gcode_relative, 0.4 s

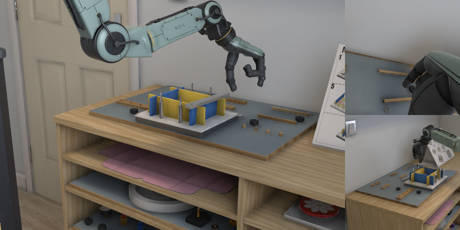R 714 -93 128, 6 -6 -100, 89 -44 8, 46, tips 19 11 147, 20 101 148, 8 52 89, -13 49 80. Base. Camera -442 -1012 495, 64 70 -31, 74 -68 0

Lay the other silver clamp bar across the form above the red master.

G91 G1 X28.3 Y-14.0 Z-52.8 A0.2 B-1.1 C10.2 S46.5
